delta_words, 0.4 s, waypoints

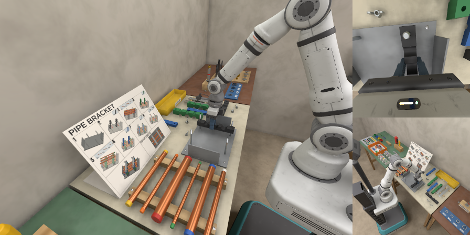R 175 507 697, -1 100 0, 43 0 90, 30. Base. Camera 558, -2 54 84, 100 4 0

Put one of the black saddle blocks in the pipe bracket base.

R down 28 ccw 1 close 30 B500500500
